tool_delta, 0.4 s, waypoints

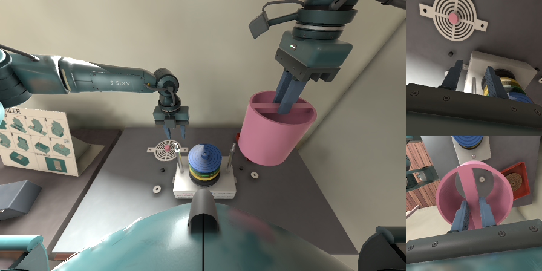R 170 164 253, 1 100 -1, 1 1 100, 20. L -105 376 366, 0 100 -1, 100 0 0, 45. Base. Head 0 46. Camera 557, 0 72 70, 100 0 0

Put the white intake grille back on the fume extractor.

R661515500500500500480 L567422616500501499500 B500500500
